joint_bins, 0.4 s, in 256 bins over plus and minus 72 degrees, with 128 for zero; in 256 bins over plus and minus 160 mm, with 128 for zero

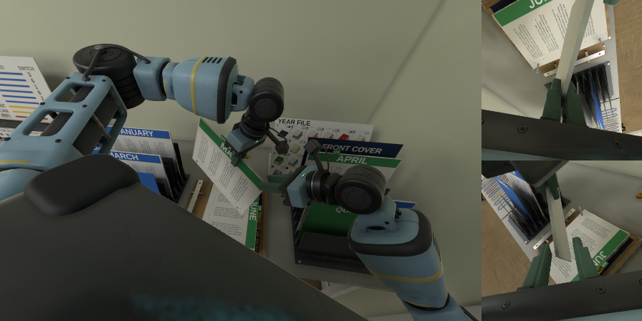R joints 53 10 -48 112 61 -71 -3, 385 120 313, 7 84 -54, 96 -20 -17, 30. L joints 115 39 -103 110 97 -102 -35, 405 229 322, -9 32 -94, -96 22 16, 5. Torso joints 503. Base. Head 30 45. Camera 103 41 681, 61 35 -71, 50 -87 0

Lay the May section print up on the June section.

127 119 121 116 121 134 125 71 128 128 128 128 128 128 128 0 128 128 128 128 128 128
